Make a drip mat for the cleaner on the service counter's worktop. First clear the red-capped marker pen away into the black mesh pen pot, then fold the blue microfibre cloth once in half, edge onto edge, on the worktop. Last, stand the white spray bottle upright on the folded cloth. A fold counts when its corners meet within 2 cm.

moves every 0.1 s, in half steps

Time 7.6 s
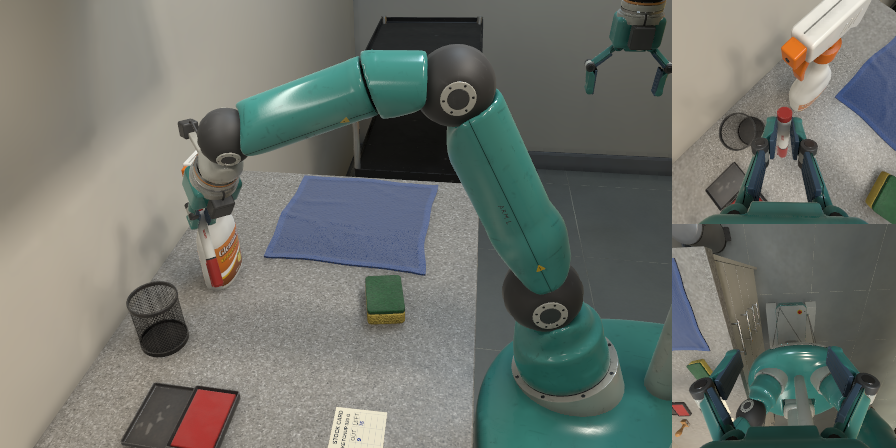C535 R617607493500600500598500480096e650574434 L436629443462580546584509554015e530567415

L412468446529482508500
L418470449527484508500
L427474454523484509500
L445478465519488507500
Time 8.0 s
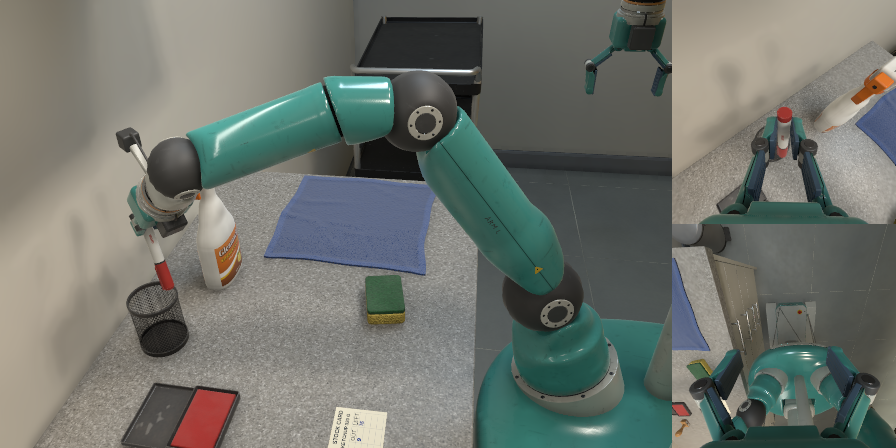C535 R617607493500600500598500480096e650574434 L419623433452568555576502564015e519573411

L462484475513492504500
L480492487506494501500
L494496497
hold
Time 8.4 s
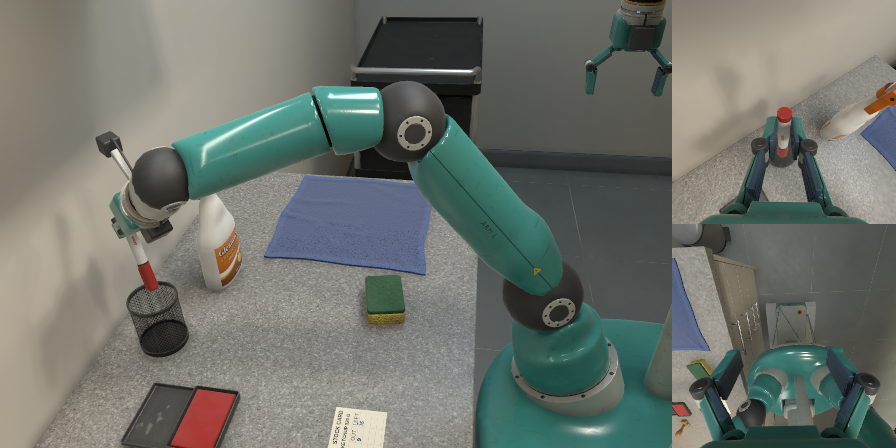C535 R617607493500600500598500480096e650574434 L415621430449565557574500567015e515575409

hold
hold
hold
L500514500
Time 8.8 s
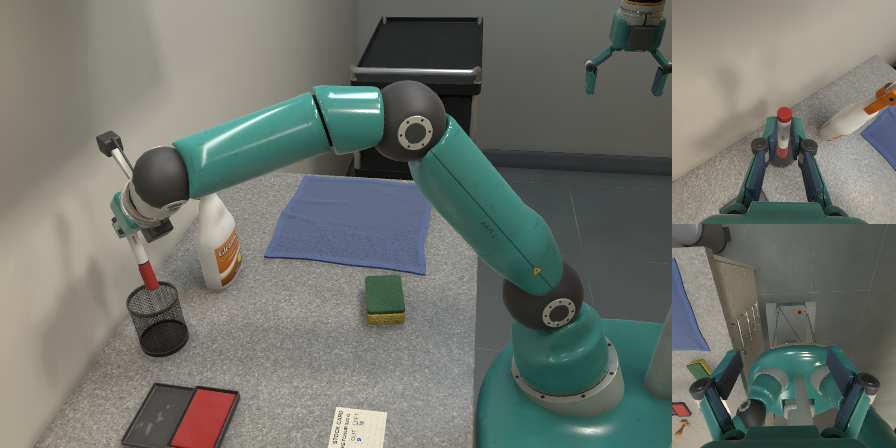C535 R617607493500600500598500480096e650574434 L415622430449565557574500567015e515575410

L500532500
L500554500
L500570500
L500578500500500502500
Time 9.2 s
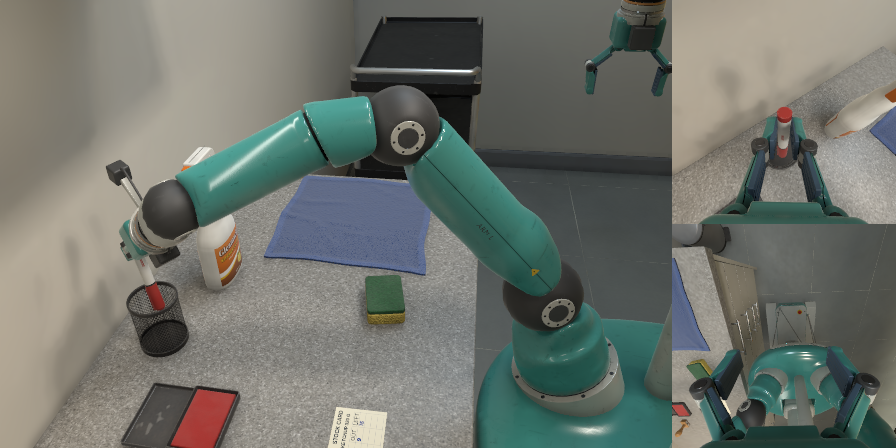C535 R617607493500600500598500480096e650574434 L415635431449565557574500567015e513576410

L500574500
L500560498500500500500
L500546500
L500534500
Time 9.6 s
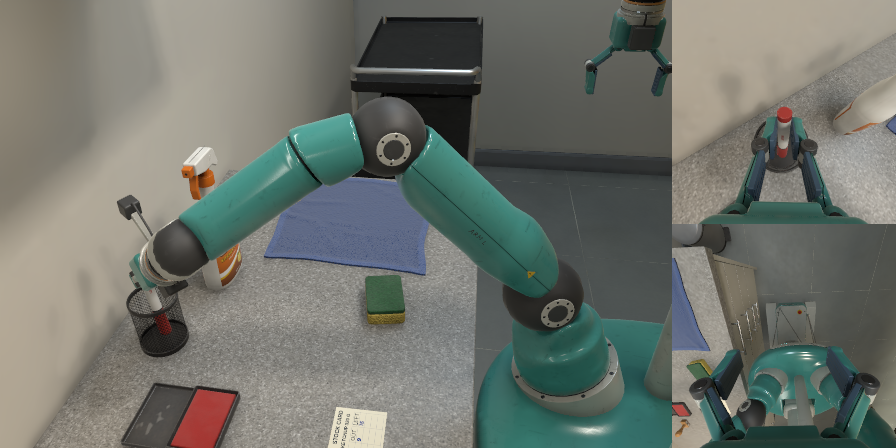C535 R617607493500600500598500480096e650574434 L415647431449564557574500567015e510580409

L500528500500500500522
L500514500
hold
hold
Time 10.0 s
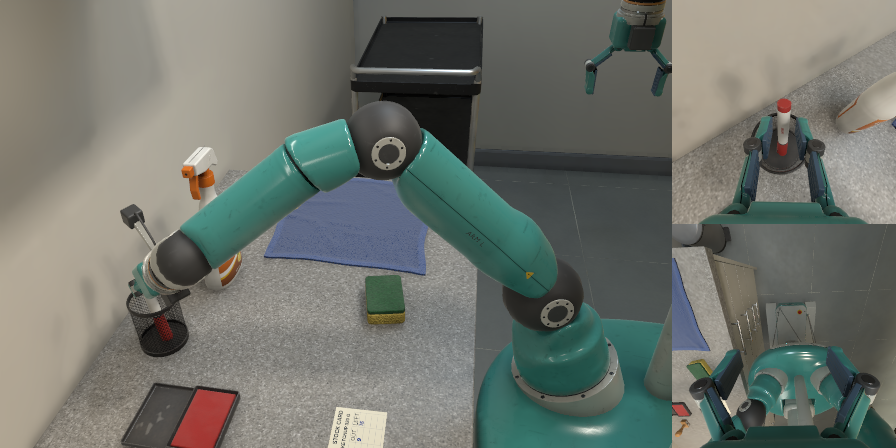C535 R617607493500600500598500480096e650574434 L415650431449564557574500567035e508581409

L502498498
hold
hold
hold
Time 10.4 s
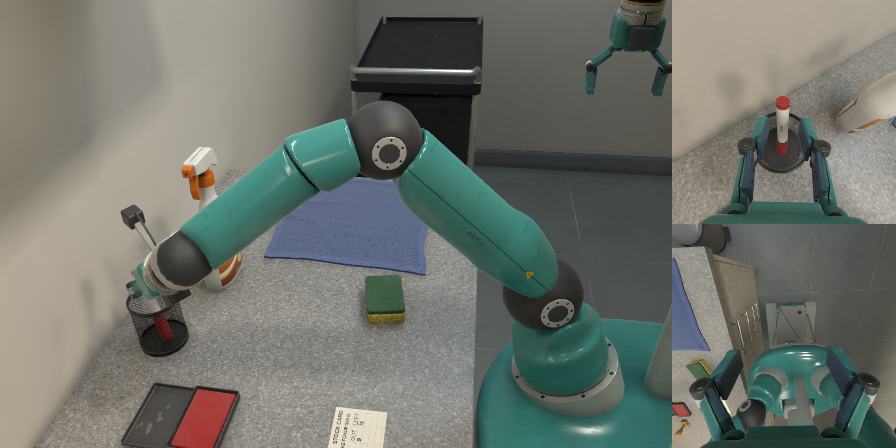C535 R617607493500600500598500480096e650574434 L415651431449564557574500567037e508581409

L509486491
L520474481
L535458475498500498500
L550446481
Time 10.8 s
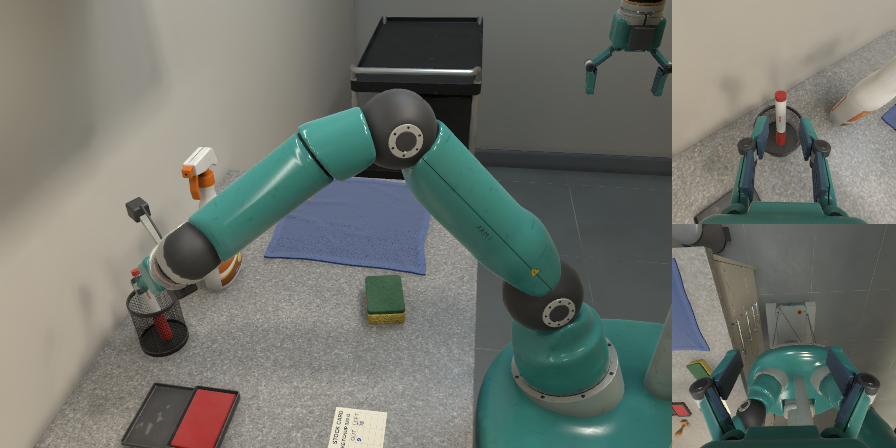C535 R617607493500600500598500480096e650574434 L421644427449565556574500567037e513577409

L564444507493502495500
L574446536491504491500
R500498500 L575452558489504491500
L572456567489502491500
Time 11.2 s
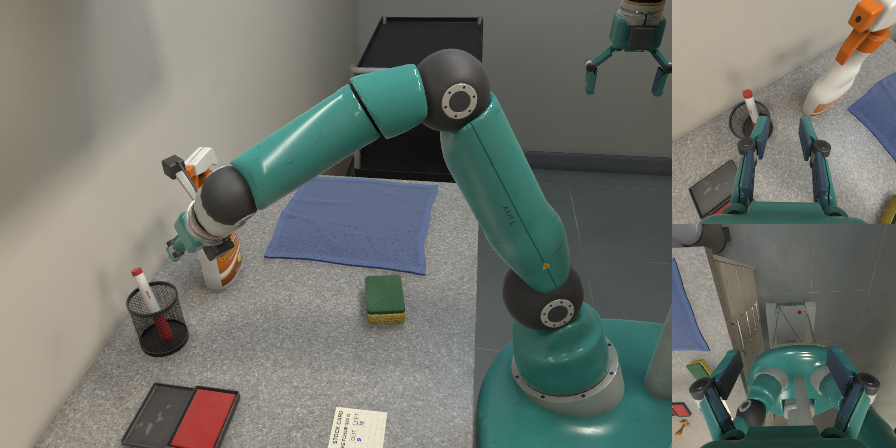C535 R617607493500600500598500480096e650574434 L436634435453571553576501566037e528568413

L570460569488502489500
L572464571488504489500
L573472573486504490500
L575478572486504490500
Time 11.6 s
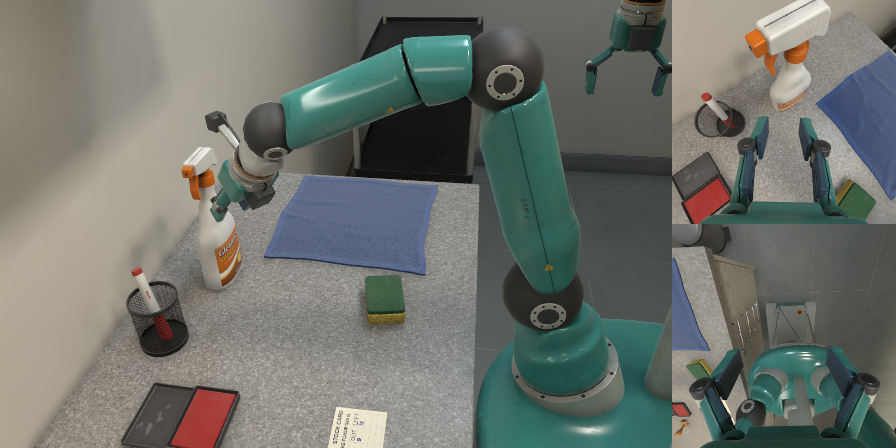C535 R617607493500600500598500480096e650574434 L452627451459579546577502564037e542562414

L575486572488504489500
L575496572488502489500
L575508574488502489500
L575514574488504489500
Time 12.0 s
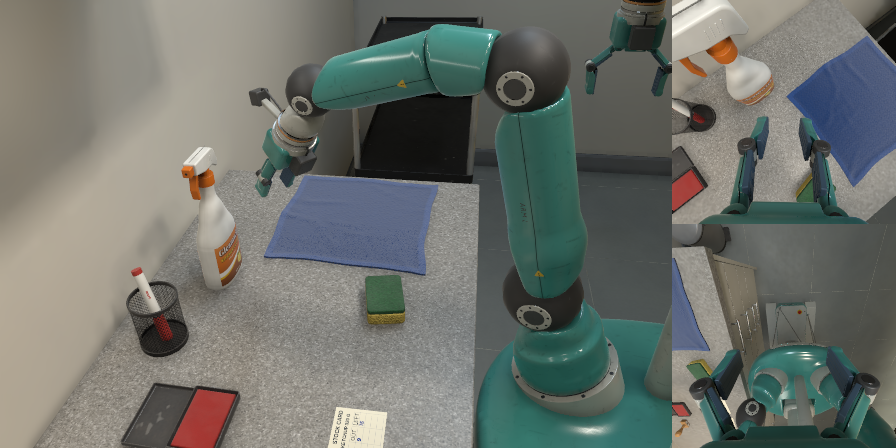C535 R617607493500600500598500480096e650574434 L468627467466585539578503562037e548561408

L575522572488504489500
L572532571488502489500
L572536569488502489500
L572536569488502489500
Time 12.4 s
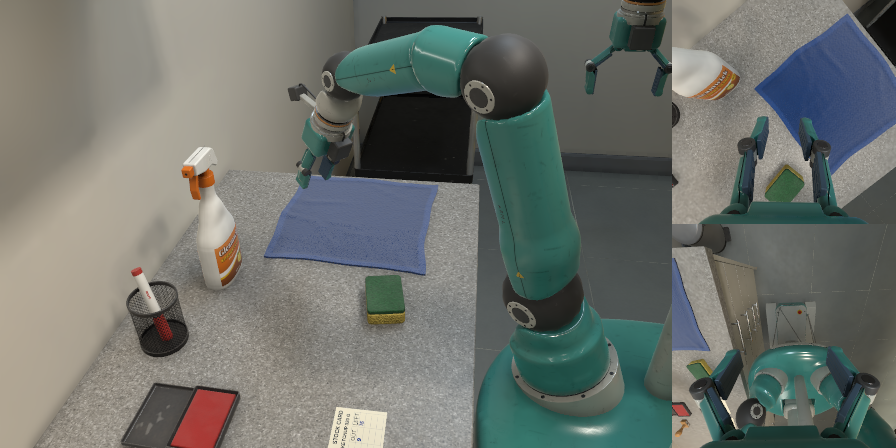C535 R617607493500600500598500480096e650574434 L484634482473591532580503560037e542562407

L572536569488502489500
L572536571488502489500
L570536571490504489500
L570536569490504489500
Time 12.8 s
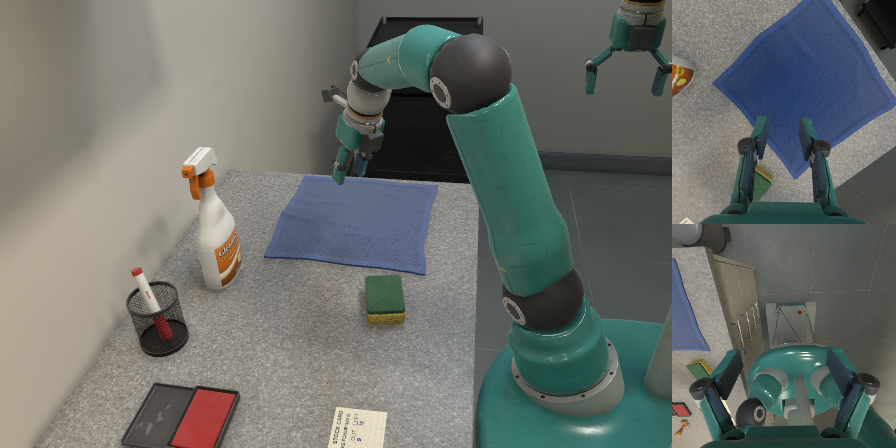C535 R617607493500600500598500480096e650574434 L499642498480595524581502558037e535565417

L572536569488502489500
L572536569488502489497
L572536569488504489500
L572536569488504489500
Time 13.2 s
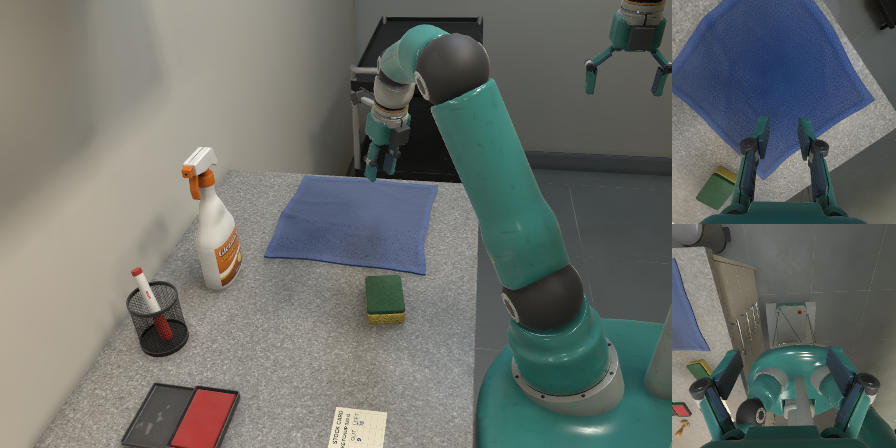C535 R617607493500600500598500480096e650574434 L515651513488598515582502557034e532570434

L570534569491502491500
L570534569491502491500
L572536569488504489500
L570536567488504489500
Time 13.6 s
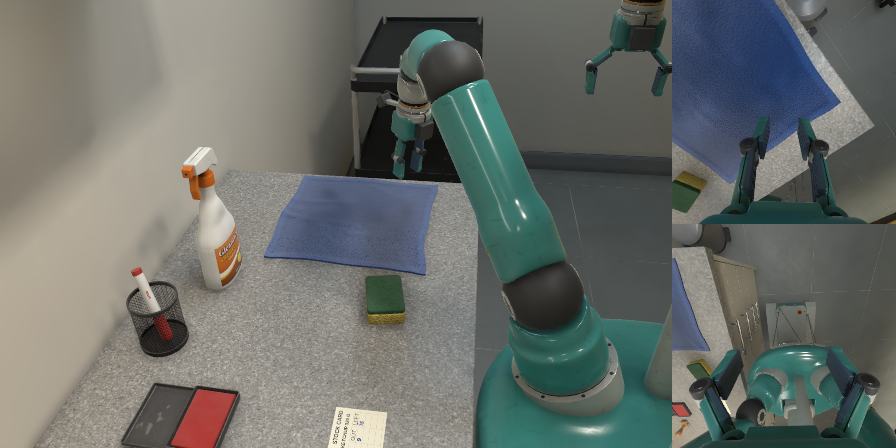C535 R617607493500600500598500480096e650574434 L530659528495600506584501555034e535578453

L565532564491502491500
L558528557493502493500
L544520542495502495500
L530512528495502497500
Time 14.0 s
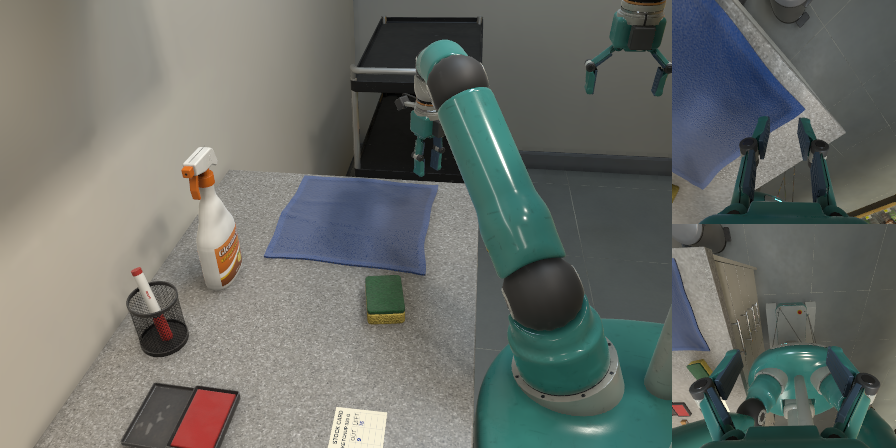C535 R617607493500600500598500480096e650574434 L542665539499600500584501554034e541589468

L516504514
L505500503500500498500
hold
hold
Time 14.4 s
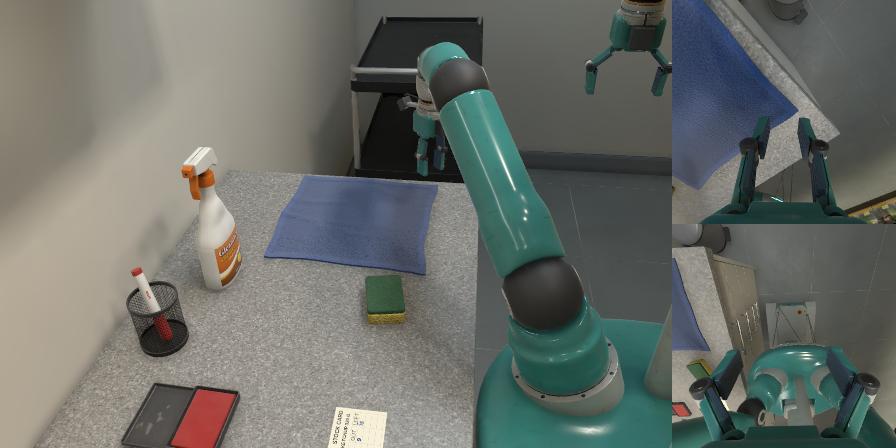C535 R617607493500600500598500480096e650574434 L543665541500600499584500554034e542591471

hold
hold
L500512498
L499528496
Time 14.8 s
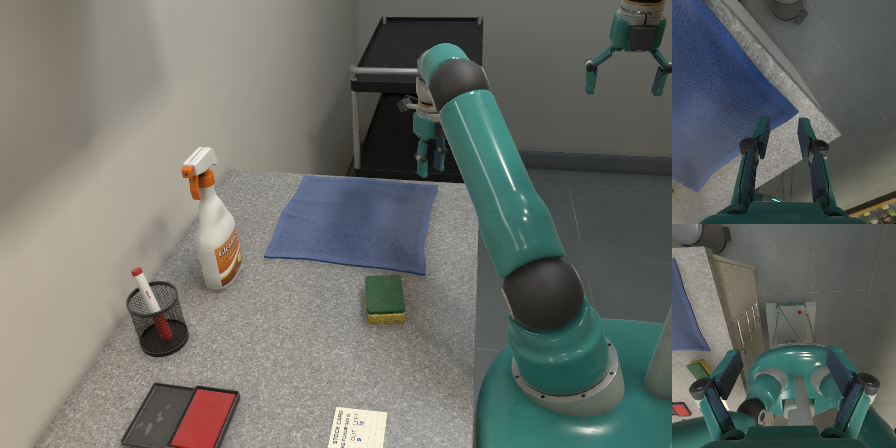C535 R617607493500600500598500480096e650574434 L543667540500600500585500553034e542591471

L501540496
L502544498
L500538498
L499526496500500500491
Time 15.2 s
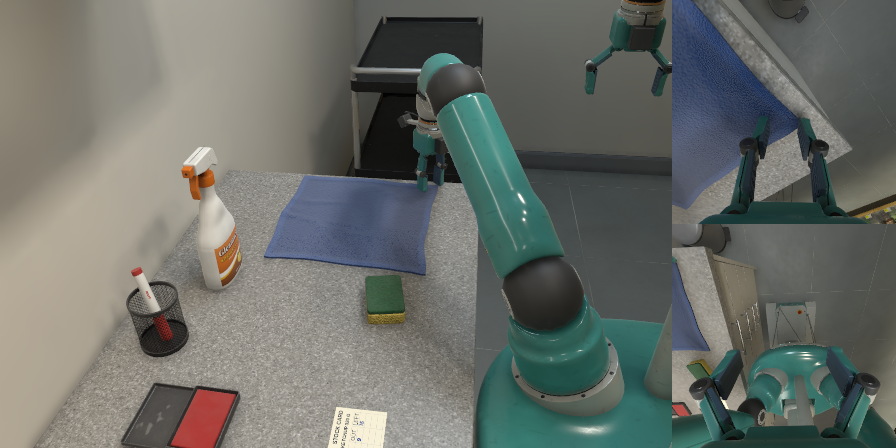C535 R617607493500600500598500480096e650574434 L543676540500600499584500554034e541594472

L495510497
L493500495502500500483
L493498493
L493498495500500500491
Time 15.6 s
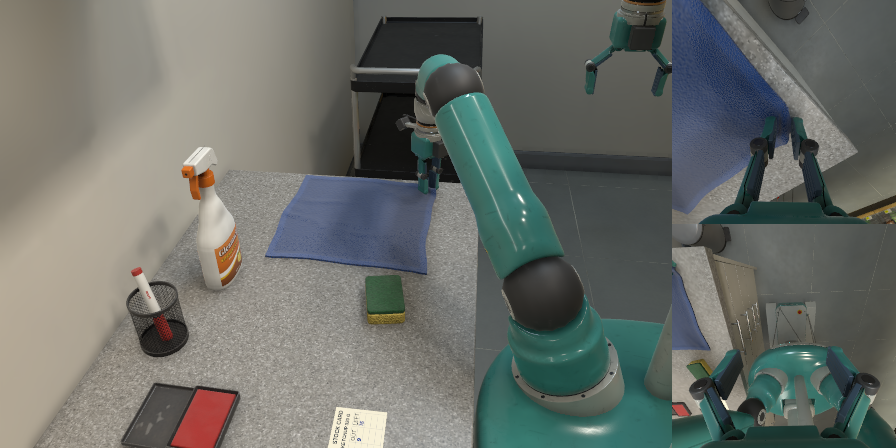C535 R617607493500600500598500480096e650574434 L542677539500600500584500554016e540593472

L491498495
L491498495500500500494
L493498493500500500495
L493500495
